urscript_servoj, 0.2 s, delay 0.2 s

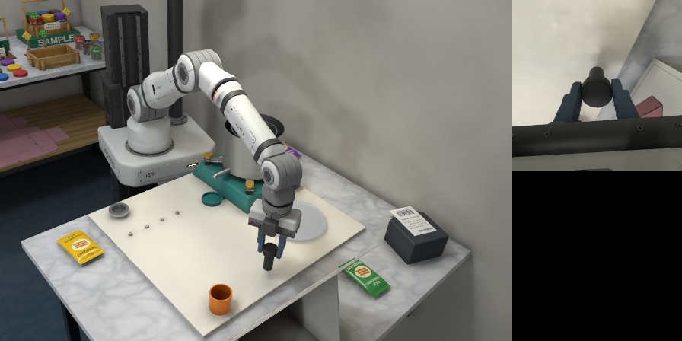R joints -4 50 60 0 70 55, 749 53 99, 0 0 -100, 78 63 0, 36. Torso joints 415. Base. Camera 1429 -464 872, -70 46 -55, 50 86 9
servoj([-0.0781, 0.8716, 1.0512, -0.0045, 1.2206, 0.9685])
rq_move(171)
set_torso([0.415])
set_base([0.000, 0.000, 0.0000])

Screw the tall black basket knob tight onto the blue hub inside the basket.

servoj([-0.1299, 0.6410, 1.2809, -0.0004, 1.2266, 0.9856])
rq_move(185)
